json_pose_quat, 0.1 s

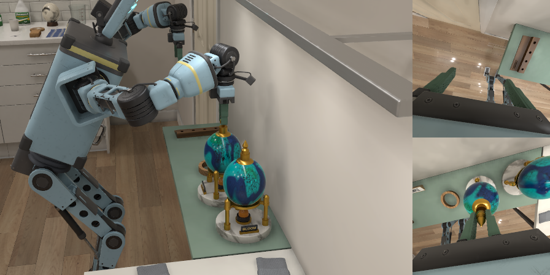R 485 -456 1080, -1 0 -100, -1 -100 0, 21. L 435 319 1079, 0 0 -100, 0 -100 0, 110. Base. Camera 176 -1940 1694, 15 90 -41, 99 -17 -1
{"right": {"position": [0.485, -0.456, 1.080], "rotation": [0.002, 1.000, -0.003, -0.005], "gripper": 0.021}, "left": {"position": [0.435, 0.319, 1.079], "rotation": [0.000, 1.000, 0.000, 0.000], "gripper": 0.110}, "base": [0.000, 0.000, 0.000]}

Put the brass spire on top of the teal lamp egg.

{"right": {"position": [0.485, -0.456, 1.077], "gripper": 0.000}, "left": {"position": [0.435, 0.319, 1.078]}}
